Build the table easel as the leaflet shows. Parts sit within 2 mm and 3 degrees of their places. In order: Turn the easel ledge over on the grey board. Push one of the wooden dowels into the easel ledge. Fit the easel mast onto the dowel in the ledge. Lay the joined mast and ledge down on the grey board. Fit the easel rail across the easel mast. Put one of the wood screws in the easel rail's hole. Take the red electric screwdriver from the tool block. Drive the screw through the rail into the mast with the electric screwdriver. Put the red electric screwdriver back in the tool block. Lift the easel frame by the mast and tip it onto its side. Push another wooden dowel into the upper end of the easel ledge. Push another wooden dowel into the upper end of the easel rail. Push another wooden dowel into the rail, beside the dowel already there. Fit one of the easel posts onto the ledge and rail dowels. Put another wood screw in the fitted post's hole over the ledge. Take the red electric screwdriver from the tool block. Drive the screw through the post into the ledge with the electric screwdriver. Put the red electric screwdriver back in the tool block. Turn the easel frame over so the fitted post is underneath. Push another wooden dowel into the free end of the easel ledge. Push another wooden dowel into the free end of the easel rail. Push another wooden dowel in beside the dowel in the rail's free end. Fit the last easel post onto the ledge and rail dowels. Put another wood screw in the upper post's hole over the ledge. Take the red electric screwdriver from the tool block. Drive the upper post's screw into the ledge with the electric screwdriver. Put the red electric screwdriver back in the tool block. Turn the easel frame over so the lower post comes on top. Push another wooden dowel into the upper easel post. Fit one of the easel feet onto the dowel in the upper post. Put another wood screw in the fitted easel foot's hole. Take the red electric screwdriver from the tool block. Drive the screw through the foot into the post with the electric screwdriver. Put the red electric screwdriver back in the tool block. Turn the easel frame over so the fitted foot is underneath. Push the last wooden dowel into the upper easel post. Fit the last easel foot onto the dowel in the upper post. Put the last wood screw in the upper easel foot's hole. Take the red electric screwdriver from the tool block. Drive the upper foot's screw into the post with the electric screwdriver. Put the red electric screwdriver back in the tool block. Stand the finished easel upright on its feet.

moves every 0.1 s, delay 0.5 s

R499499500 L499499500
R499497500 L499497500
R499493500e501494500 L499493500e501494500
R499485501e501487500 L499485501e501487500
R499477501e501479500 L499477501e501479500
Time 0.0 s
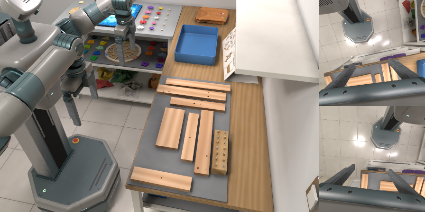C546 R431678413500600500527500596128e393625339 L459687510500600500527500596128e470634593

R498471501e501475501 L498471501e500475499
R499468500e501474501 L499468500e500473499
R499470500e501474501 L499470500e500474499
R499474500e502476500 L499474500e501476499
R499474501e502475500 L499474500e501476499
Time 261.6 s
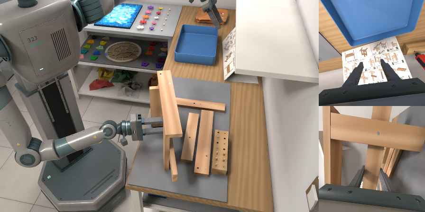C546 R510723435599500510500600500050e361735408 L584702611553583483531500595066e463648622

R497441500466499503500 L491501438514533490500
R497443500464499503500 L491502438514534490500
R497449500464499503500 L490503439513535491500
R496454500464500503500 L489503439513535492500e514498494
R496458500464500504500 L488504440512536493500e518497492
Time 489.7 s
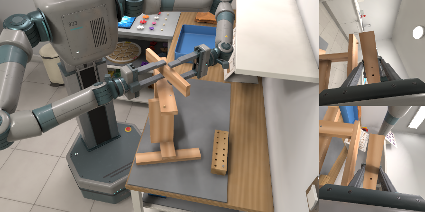C546 R502663456584500555500400500050e375655372 L506662446416500446501400500070e568647566

R498504486471482513500e520429497 L545517521505466490500e483482544
R502504486470482513500e529423502 L541526518510470488500
R503504485469483513500e535425508 L536532515514475487500
R502504486469483513500e537429513 L528532512515483487500
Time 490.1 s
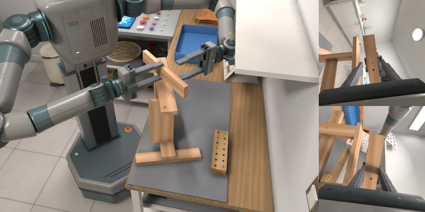C546 R498663453580508560504400509050e371649371 L518663452423501436498400500070e565643579

R500503487468483513500e541432519 L520528508514490489500
R498502487468484513500 L513525504512497490500
R497502487468484513500 L510525502512500491500
R496502487468485514500 L508527500513504490500
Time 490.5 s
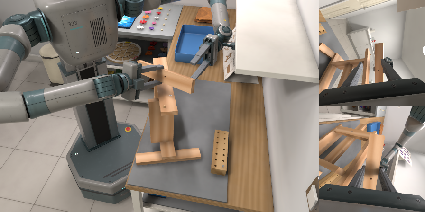C546 R499665448562542567512411544050e379625371 L533671459452517414487402488070e556635598

R496500487468485514500 L508529498514506489500
R497499486468485514500e546450542 L509534494516510486500
R498497485469485514500e546454546 L510540490517514484500
R499496482470485514500e545461548 L512544483519518481500
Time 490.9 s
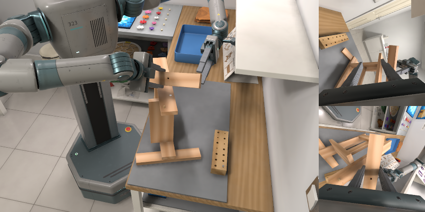C546 R499667443540573555512436576050e392602378 L539681461462536415476407472070e555634600

R500494480472487513500e542469546 L513545476519522479500
R502494478476489511500e535479539 L514543468519524478500
R502493479481491509500 L513539462517526478500
R501495485488495505500 L513535456515526478500
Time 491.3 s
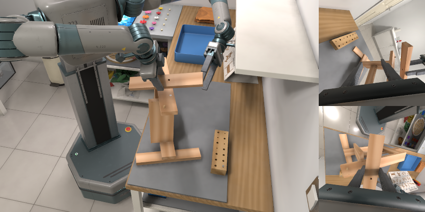C546 R498667438518594528503471596050e407584392 L542693459460556427460418460070e560638591

L514532451514526478500
L514527447512525479500
L513524445510524480500
L513520443509523482500
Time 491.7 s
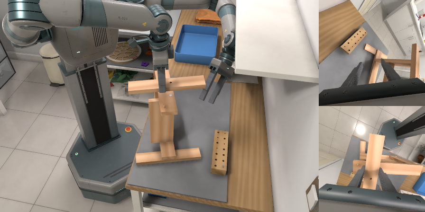C546 R500666431502600500491501600050e419575406 L548708449460579453431440459070e569647565

L513517441508522483500e478498407
L512515439507522483500e472493409
L510514439506521483500e465495411
L509514441505521483500e460497417
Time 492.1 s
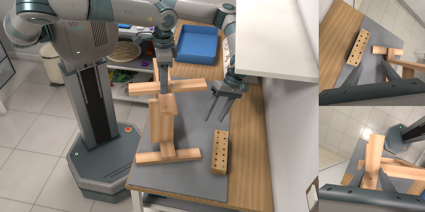C546 R500665429500600494489506599050e421574408 L553719432470593478409465476070e570652532

L507515446504520485500
L504520462503517488500
R499498501 L502523478501512491500
L501518492500506495500
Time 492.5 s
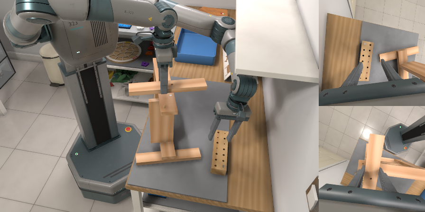C546 R500665429500600495489505599050e421574409 L559725411484599493401484499070e562650500

hold
hold
hold
hold
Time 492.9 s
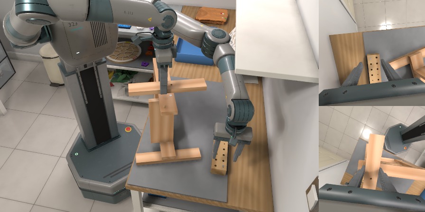C546 R500665429500600495489505599050e421574409 L561732396498600500402498518070e550651480

hold
hold
hold
hold
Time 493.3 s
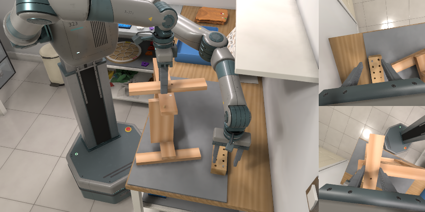C546 R500665429500600495489505599050e421574409 L561734395500600500402500520070e549652479

hold
R499504489
R500510478
R500515470
R501516470
R500516479499499500500e503513492
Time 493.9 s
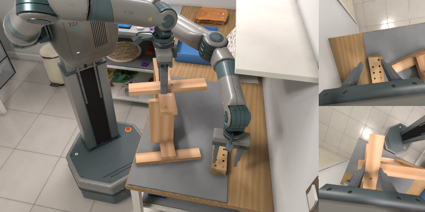C546 R500665429500600495489505599050e421574409 L561734395500600500402500520070e549652479

R500515489
R499513496
R499511499
R498510499
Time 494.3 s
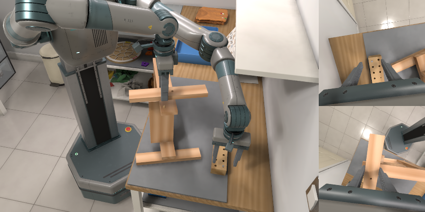C546 R501670421500600495489505599050e421578404 L561734395500600500402500520070e549652479

R498509499
R498507500
hold
hold
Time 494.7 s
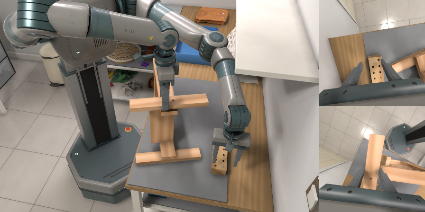C546 R501675418500600494488506599050e422581403 L561734395500600500402500520070e549652479

hold
hold
R498505500
R498510500
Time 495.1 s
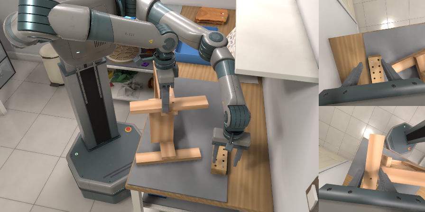C546 R501677417500600494488506599050e422582403 L561734395500600500402500520070e549652479

R498514500
R498507500
R498499501
R498498501
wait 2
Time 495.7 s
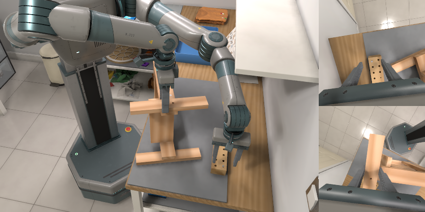C546 R501677417500600494488506599050e422583402 L561734395500600500402500520070e549652479

hold
hold
L498501501500500500460
L498504502500500500460
